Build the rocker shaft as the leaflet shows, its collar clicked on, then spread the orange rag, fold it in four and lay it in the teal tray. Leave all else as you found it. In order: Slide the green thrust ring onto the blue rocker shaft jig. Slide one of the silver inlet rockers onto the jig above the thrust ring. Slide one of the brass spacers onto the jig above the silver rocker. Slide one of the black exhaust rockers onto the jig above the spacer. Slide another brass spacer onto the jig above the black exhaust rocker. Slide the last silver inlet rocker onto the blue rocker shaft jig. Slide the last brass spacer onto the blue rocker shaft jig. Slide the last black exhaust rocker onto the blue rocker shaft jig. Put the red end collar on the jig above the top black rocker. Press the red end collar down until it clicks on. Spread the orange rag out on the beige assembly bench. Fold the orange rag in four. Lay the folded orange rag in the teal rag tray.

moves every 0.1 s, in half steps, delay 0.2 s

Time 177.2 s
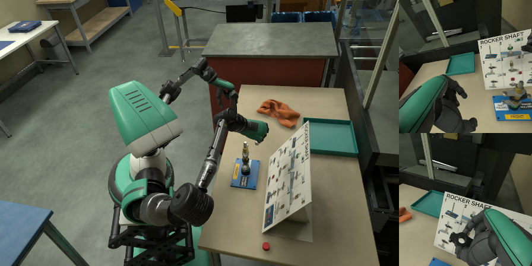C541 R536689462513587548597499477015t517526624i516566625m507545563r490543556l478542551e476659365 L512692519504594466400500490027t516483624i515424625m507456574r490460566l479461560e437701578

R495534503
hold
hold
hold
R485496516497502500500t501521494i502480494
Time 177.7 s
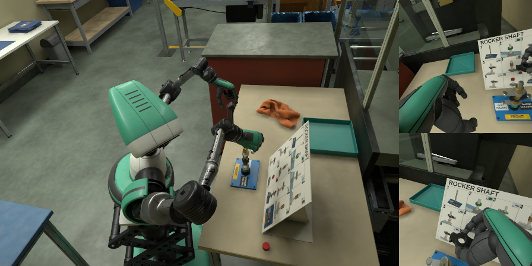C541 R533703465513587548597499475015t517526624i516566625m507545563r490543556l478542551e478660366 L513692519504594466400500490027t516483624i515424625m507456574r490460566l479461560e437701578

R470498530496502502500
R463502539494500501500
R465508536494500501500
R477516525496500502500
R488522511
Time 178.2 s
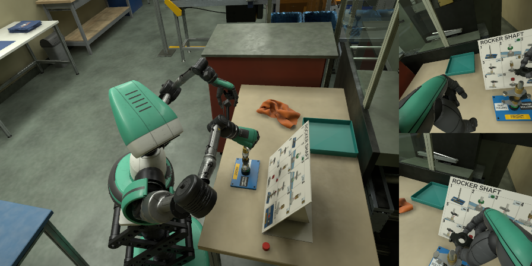C541 R529703470513588546596499474014t516526624i515566626m507545563r490543556l478542551e478657371 L512692519504594466400500490027t516483624i515424625m507456574r490460566l479461560e437701578

R496524502e501500506
R498522499
R500520500
R499520502
R497524500500502500500
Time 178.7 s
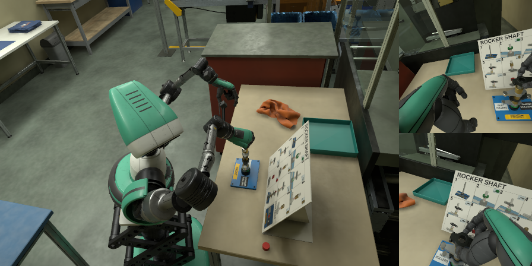C541 R525709473512589544596500474014t516526624i515566626m507545563r490543556l478542551e479657375 L513692519504594466400500490027t516483624i515424625m507456574r490460566l479461560e437701578

R498522499t501515496i503484496
R500514500t500505499i501494499
Rt500499500i500501500
Rt500499500
Rt501498500i500501500
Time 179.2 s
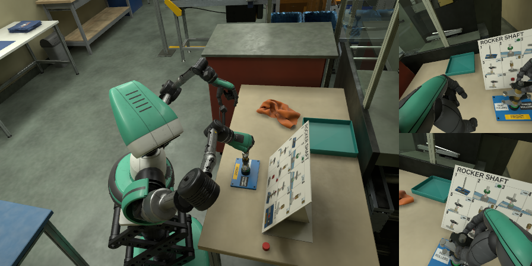C541 R525714474513589544596500473015t516526624i515567626m507545563r490543556l478542551e481658376 L513692519504594466400500490027t516483624i515424625m507456574r490460566l479461560e437701578

Rt501498500i500502500
Rt500495500i500506500m500500502r500499501l500499501
Rt499493500i500508499m500499506r500499502l500500503
Rt499495500m500500506r500498506l500499503
Ri500502500m500500506r500499504l501498506
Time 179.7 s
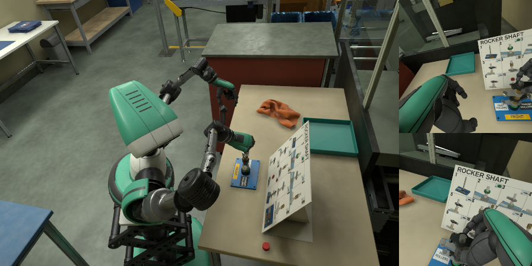C541 R525714474513589544596500473021t516522624i515571626m507545563r490543556l478541551e481658376 L512692519504594466400500490027t516483624i515424625m507456574r490460566l479461560e437701578

Rm500499505r500497504
Rm500499504r500498503l500500503
Rr500499503l500500502
hold
R498496499
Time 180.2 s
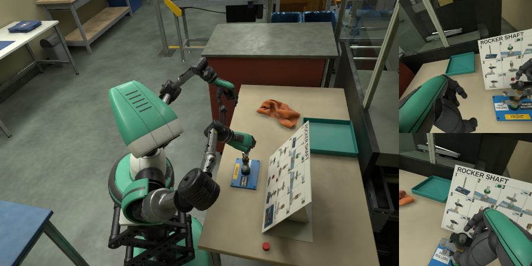C541 R525714474513589544596500473028t515517624i515576626m507543573r490539563l478539558e481658376 L512692519504594466400500490027t516483624i515424625m507456574r490460566l479461560e437701578

R498480496m500500501r500501501l501500501
R497460487r500501501
R489446463r500501501
R482444436e479514434
R480454414500496500500r500500501e475534410
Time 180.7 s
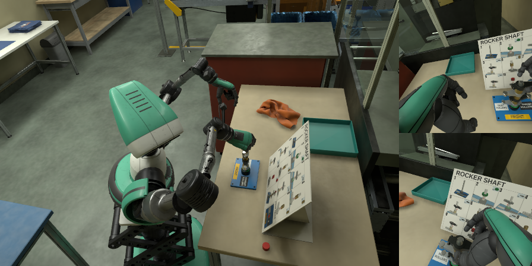C541 R525709472513589544596500473028t515517624i515576626m507543574r490540565l479539560e480657374 L513692519504594466400500490027t516483624i515424625m507456574r490460566l479461560e437701578

R487470402500490500500e477558399
R498490395500482500500
R509508394499476502500
R512526396500472503500
R512538399502472501500
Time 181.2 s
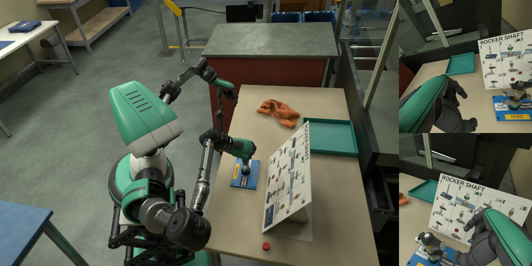C541 R522700448509589545598499482028t515517624i515576626m507543574r490540566l479539560e472668351 L512692519504594466400501490027t516483624i515424625m507456574r490460566l479461560e437701578

R513550405502472501500
R513558410502472501500
R512564415500472500500
R514570416500472500500
R514572419502472501500
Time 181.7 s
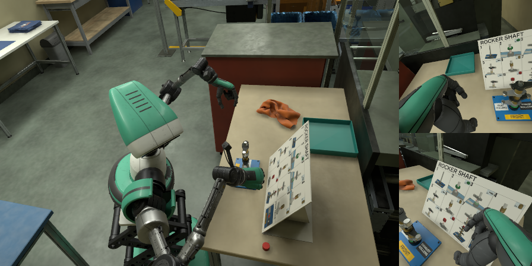C541 R525712423497588547600500507028t515517624i515576626m507543574r490540566l479539560e458692331 L512692519504594466400500490027t516483624i515424625m507456574r490460566l479461560e437701578

R516572420503474500500
R515572422501474498500
R515574422500472500500
R515572422500472500500
R516570420500472500500
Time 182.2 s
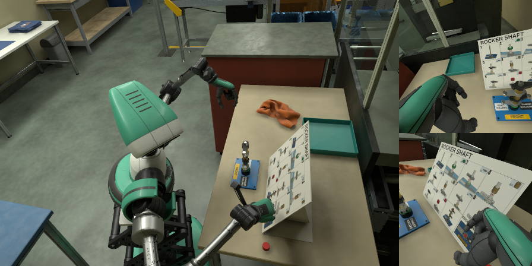C541 R529731402485587546595500531028t515517624i515576626m507543574r490540566l479539560e444705325 L512692519504594466400500490027t516483624i515424625m507456574r490460566l479461560e437701578

R516564417502472501500
R516556417502474501500
R512542428500478500500
R510528444498482499500
R505514468
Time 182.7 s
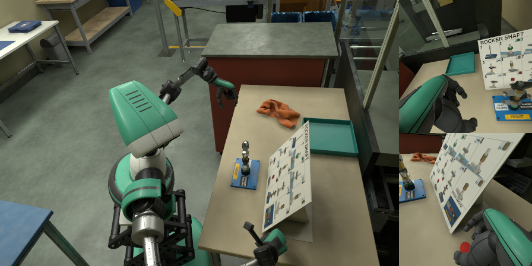C541 R532748380473586543585500553028t515517624i515576626m507543574r490540566l479539560e444707325 L512692519504594466400501490027t516483624i515424625m507456574r490460566l479461560e437701578

hold
R500498500500500500500
hold
hold
R502508517
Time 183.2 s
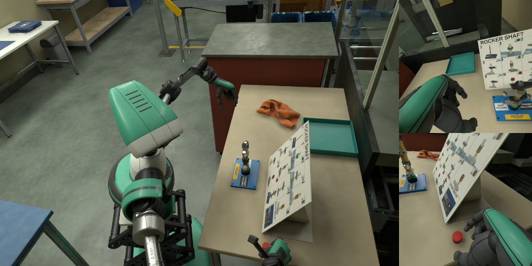C541 R533751374471587541582500558028t515517624i515576626m507543574r490540566l479539560e446706325 L512692519504594466400500490027t516483624i515424625m507456574r490460566l479461560e437701578

R505516532500498500500
R505528535
R504534527t500503500i500496500
R503536513t500509500i500490500
R500530503t500512500i501486500
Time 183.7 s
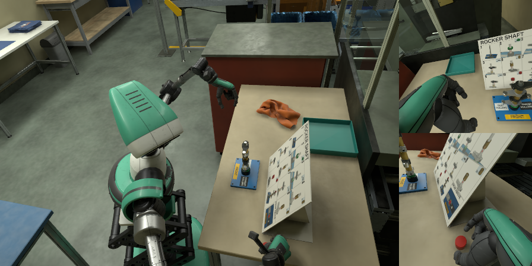C541 R534755380470586541581500559028t515517624i515576626m507543574r490540566l479539560e449706326 L512692519504594466400500490027t516483624i515424625m507456574r490460566l479461560e437701578

R500518500t500511500i501493500
Rt500500499i500497499
Rt500504499i501493498m500500499r500500499l500500499
Rt500509497i501487496m500500497r500500497l500500497
Rt501514497i502486496l501500497
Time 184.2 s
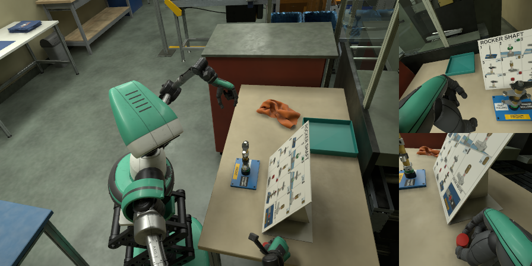C541 R535760381471586541581500559014t515525624i515565626m507543574r490540566l479539560e450706326 L512692519504594466400501490027t516483624i515424625m507456574r490460566l479461560e437701578

Rt501514496m500500497r500500497
Rt501515496i502486496m500500497r500500497l501501498
R500496500m500500497l500500498
R500476500t501514497m500500497r500500497l500500498
R500448503m500500497l500500498
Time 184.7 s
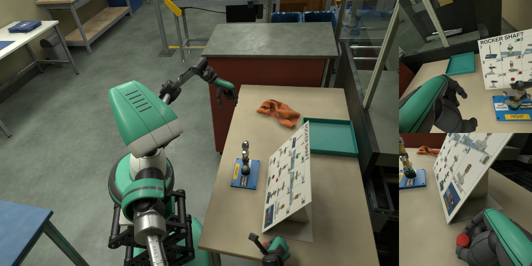C541 R535760381471586541581500559012t515527624i515564625m507544570r490540562l479540556e450706326 L512692519504594466400500490027t516483624i515424625m507456574r490460566l479461560e437701578

R500422510m500500497r500501497l500501498
R499404520
R500398528m500500497r500501498l500501498
R502398532
R501400540
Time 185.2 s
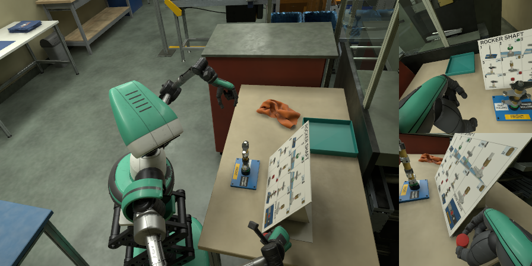C541 R535743384471587541581500558012t515527624i515564625m507544565r490540558l478541553e449705326 L512692519504594466400500490027t516483624i515424625m507456574r490460566l479461560e437701578

R502402545m499501499r499501499l500501499
R501406552e533466514 Le502500501
R502410561
R501416568t501514496r500502499
R504424575
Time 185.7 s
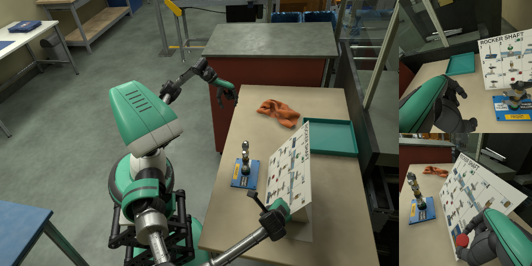C541 R535717396471587540581500559013t515527624i515564625m506545563r490541556l478542551e455699328 L512692519504594466400500490027t516483624i515424625m507456574r490460566l479461560e437701578

R503432582
R503438588500500500500e542456534
R503446592e539454537
R502454597
R501464601
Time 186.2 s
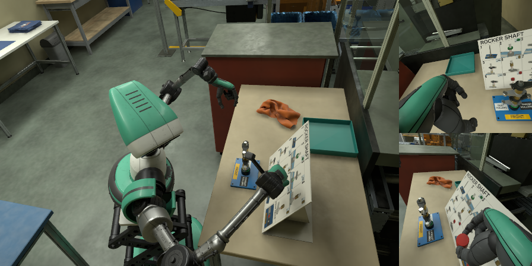C541 R536699417470587540581500559013t515527624i515564625m506545563r490543556l478542551e466689335 L513692519504594467400500490027t516483624i515424625m507456574r490460566l479461560e437701578

R504472603
R502482605e541466554
R503490608e536462557
R501502607
R502514605
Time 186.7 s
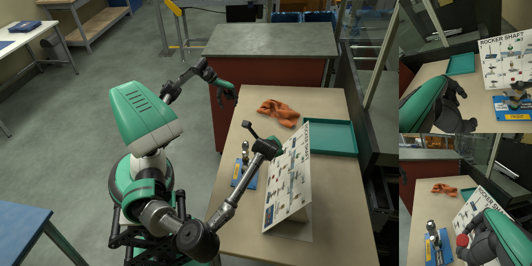C541 R536691444470587540581501559013t515527624i515564625m506545563r490543556l478542551e478679348 L513692519504594467400500490027t516483624i515424625m507456574r490460566l479461560e438701578

R503530601
R503540592e529488557
R502546571e520494542
R501540547
R499526520
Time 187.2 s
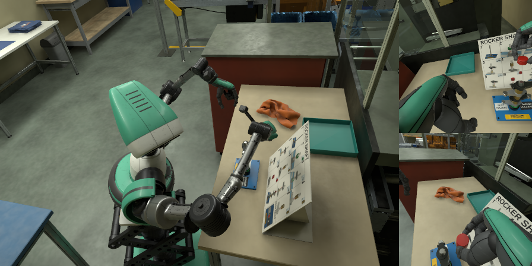C541 R537697470470587540581501559013t515527624i515564625m506545563r490543556l478542551e487674364 L513692519504594466400500490027t516483624i515424625m507456574r490460566l479461560e437701578

hold
R500502497
hold
R500500500
hold
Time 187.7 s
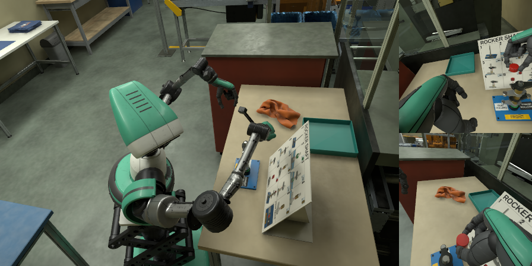C541 R537702474470586540581500559013t515527624i515564625m506545563r490543556l478542551e489674368 L512692519504594466400501490027t516483624i515424625m507456574r490460566l479461560e438701578

R490500500
R470500499
R454504499
R452510499
R462518500
R479522501
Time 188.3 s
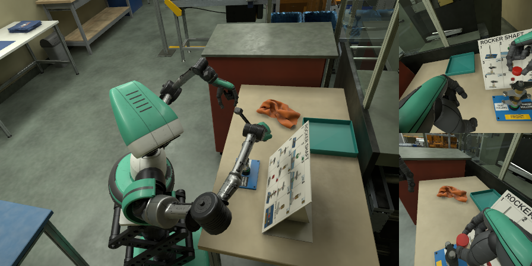C541 R532703474470586541581500559013t515527624i515564625m506545563r490543556l478542551e487674365 L513692519504594466400500490027t516483624i515424625m507456574r490460566l479461560e438701578

R492522501
R497520500
R498514499t501507498i501493498e498498499
Rt500501500i500501500
R500500500t500499500
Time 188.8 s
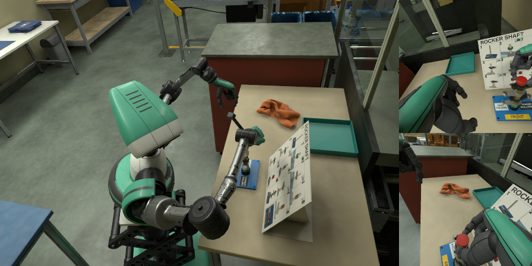C541 R526708475470586541581500559013t515527624i515564625m506545563r490543556l478542551e486675363 L513692519504594466400500490027t516483624i515424625m507456574r490460566l479461560e438701578

Rt500498500i500501500
Rt500498500i500501500
Rt500498500i500502500
Rt500496500i500505500m500499504r500498504l501498502
Rt500497500l500499503
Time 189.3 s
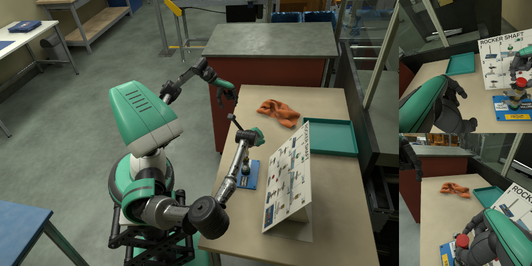C541 R526709474470586540581500559017t515524624i515566626m506545563r490543556l478542551e486674363 L512692519504594466400500490027t516483624i515424625m507456574r490460566l479461560e437701578

Rt500499500m500500506r500498507l501498505
Rm500500506l500499504
Rm500500503r500500504l500500502
Rm500500502r500500502l500500502
R498492499m500500502r500500502
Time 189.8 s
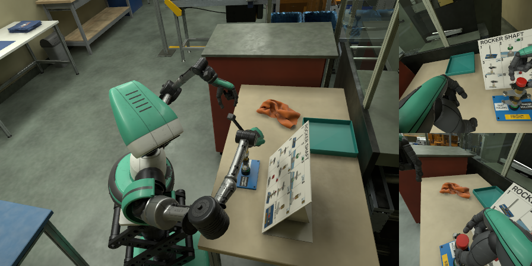C541 R526709474470586540581500559022t515521624i515572626m506544570r490540563l478540556e486674363 L512692519504594466400500490027t516483624i515424625m507456574r490460566l479461560e437701578

R498476499r500500502
R500470500t500505500i500494500m500500503l501499502
R498480499
R498492499i500494499
R500496497t500504500i500494499
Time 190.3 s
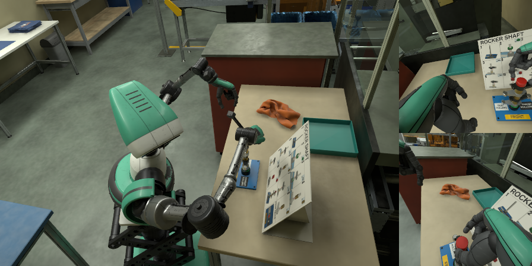C541 R526705474470586541581500559019t515523624i515571626m506543573r490540566l478539559e486673363 L512692519504594466400500490027t516483624i515424625m507456574r490460566l479461560e437701578

R500496497i500495500
Rt500504500
Rt500504500i500496500
R500500500t500504500i501495500
Rt500504500i501495500
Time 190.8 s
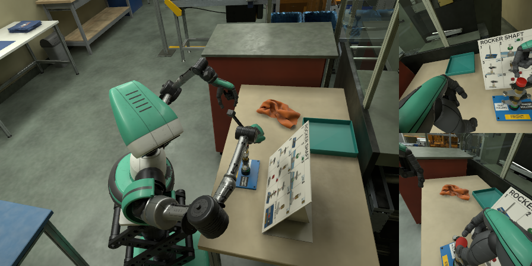C541 R526704474470586541581500559009t515529624i515562625m506543574r490540566l479539560e485673363 L512692519504594466400500490027t516483624i515424625m507456574r490460566l479461560e438701578

Rt500504500i501495500
Rt500504500i500495500
Rt500504500i500495500
Rt500504500i500496500
Rt500504500
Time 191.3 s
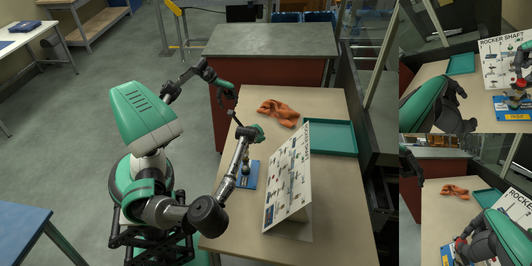C541 R526704474470586541581500559000t515535624i516555626m506543574r490540566l479539560e485673363 L512692519504594466400500490027t516483624i515424625m507456574r490460566l479461560e437701578

Rt500504500
R500502500t500505500
R500506500t500504498i501494498m500500499
R498510499t500505498m500500497r500500497l500501498
R498512499l500500497
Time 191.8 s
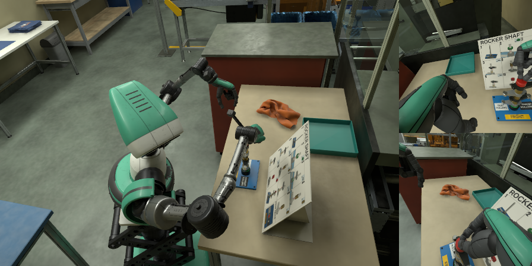C541 R526704474470586540581500559000t515540625i516552626m506543574r490540566l479539560e486673363 L512692519504594466400500490027t516483624i515424625m507456574r490460566l479461560e437701578

R500512500m500500497r500500497l500500497
R500516500t501509497i502490496m500500497r500500497l500501498
R500520500t501514495i503485494m500500497r500500497l501501498
R500524503m500500497r500500497l501501498
R500528503497500500500i501485494m500500497r500500497l500501498
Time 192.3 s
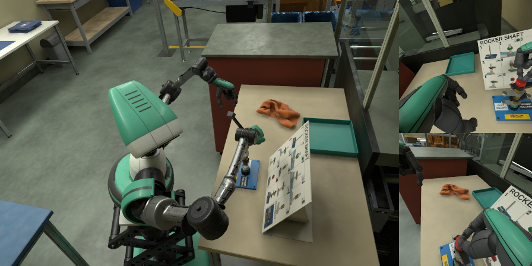C541 R526705473471586541581500559000t517540624i517551625m506544570r490540562l478539556e486674362 L512692518504594466400501490027t516483624i515424625m507456574r490460566l479461560e437701578

R501530506i498486494m500500497l500500498
R501534506m500500497r500501498l500501498
R501538506r500501498l500501498
R503502505499500502500m500501498
Rr500501499
